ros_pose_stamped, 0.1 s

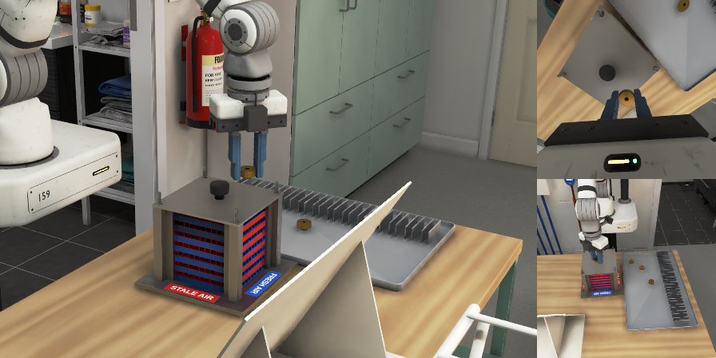R 568 -4 201, -1 2 -100, 66 76 1, 26. Base. Camera 1181 -1059 643, -45 82 -35, 87 49 3
pose: {position: {x: 0.5682, y: -0.0045, z: 0.2013}, orientation: {x: -0.350, y: -0.937, z: -0.008, w: 0.008}}
gripper: {position: 0.0264}
base: {forward: 0.0000, left: 0.0000, turn_left: 0.000}

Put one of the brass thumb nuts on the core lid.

pose: {position: {x: 0.5762, y: -0.0529, z: 0.1941}, orientation: {x: -0.229, y: -0.974, z: -0.003, w: 0.001}}
gripper: {position: 0.0167}
base: {forward: -0.0001, left: 0.0000, turn_left: 0.000}
